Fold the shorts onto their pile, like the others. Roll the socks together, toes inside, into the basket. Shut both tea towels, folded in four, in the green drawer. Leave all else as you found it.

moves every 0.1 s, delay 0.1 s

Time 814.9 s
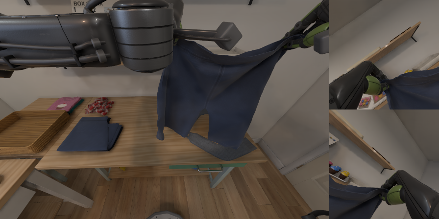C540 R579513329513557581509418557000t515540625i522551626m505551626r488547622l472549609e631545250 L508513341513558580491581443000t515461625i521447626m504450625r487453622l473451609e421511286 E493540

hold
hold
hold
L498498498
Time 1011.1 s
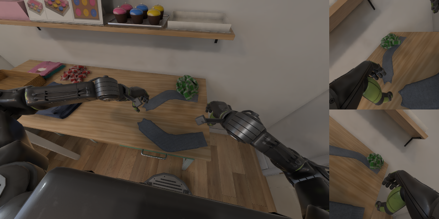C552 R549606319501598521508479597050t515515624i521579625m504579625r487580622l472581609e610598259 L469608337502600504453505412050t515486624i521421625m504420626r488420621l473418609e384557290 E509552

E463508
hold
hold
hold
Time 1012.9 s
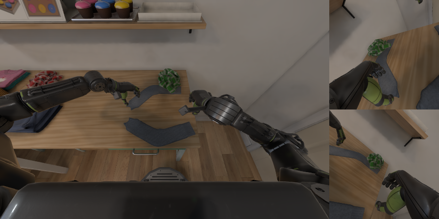C554 R534605326498598521493479598050t515515624i521579625m504579625r487580622l472581609e604598276 L455623354503600502430503429064t515493624i521414625m504413626r488413622l473411609e385562284 E500554

L501520511500509501500
L501521508500508501500
L501520506500507501500
L501512503500505500500
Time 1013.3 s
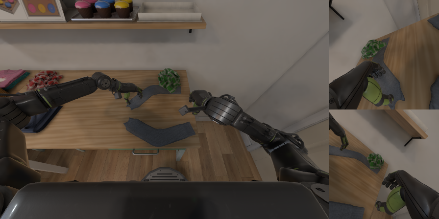C554 R534605326498598521493479598050t515515624i521579625m504579625r487580622l472581609e604598276 L455631359502600501422502438064t515493624i521414625m504413626r488413622l473410609e389565287 E500554

L501503501500502500500
hold
hold
hold
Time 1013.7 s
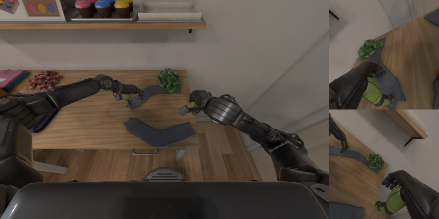C554 R534605326498598521493479598050t515515624i521579625m504579625r487580622l472581609e604598276 L456634360502600501419502441064t515493624i521414625m504413626r488413622l473410609e391567289 E500554

hold
hold
L499498499
hold
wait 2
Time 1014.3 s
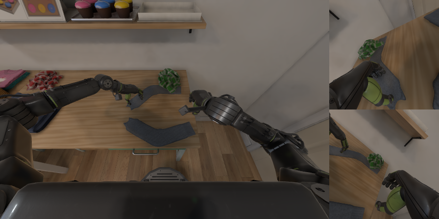C554 R534605326498598521493479598050t515515624i521579625m504579625r487580622l472581609e604598276 L455634360502600501419502441064t515493624i521414625m504413626r488413622l473410609e390567289 E500554

L501501499
L503505500
L504508501
L503508501
L503506500
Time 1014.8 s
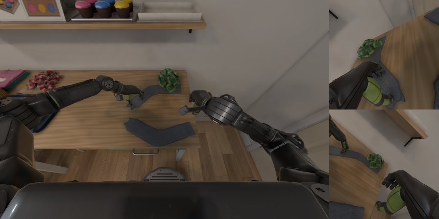C554 R534605326498598521493479598050t515515624i521579625m504579625r487580622l472581609e604598276 L456636360502600501419502441064t515493624i521414625m504413626r488413622l473410609e391568289 E500554

L502504499
L500504499
hold
hold
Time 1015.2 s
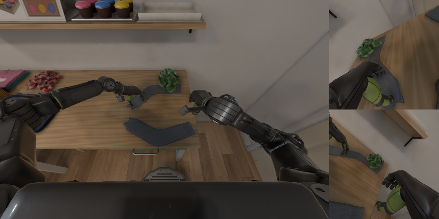C554 R534605326498598521493479597050t515515624i521579625m504579625r487580622l472581609e604598277 L457637361502600501419502441065t515494624i521414625m504414625r488413622l473410609e392569290 E500554

L500503498
Lt500498501
Lt500497501
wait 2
Lt500495500i500503500m500501500r500506500l500507500
Lt501484499i500509500m500505499
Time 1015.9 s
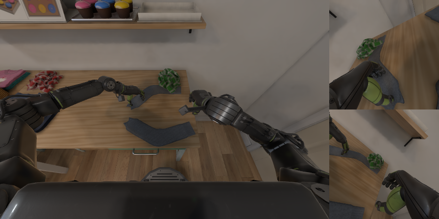C554 R534605326498598521493479598050t515515624i521579625m504579625r487580622l472581609e604598277 L457637361501600501419502441065t515494625i521414625m504414625r488413622l473411609e392569290 E500554

Lt502471496i500515499m500508499
Lt503464493i500518498m500511499r500504500l500503500
L500502498t503470491i500518496m500514498r500509500l500508500
Lt502481493i500517496m500515498r500513500l500512500
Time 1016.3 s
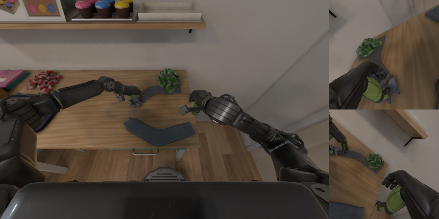C554 R534605326498598521493479598050t515515624i521579625m504579625r487580622l472581609e604598277 L457638361501600501419502441028t516468622i521428625m504422624r488420622l473418609e393569290 E500554

L499502498t501489496i500513497m500512498r500512500l500512500
Lt500491497i499512497m500509499r500510500l500509500
L499502498t501490496i499512497m500507499r500507500l500507500
Lt501488495i499514496m501507499r500505500l500505500
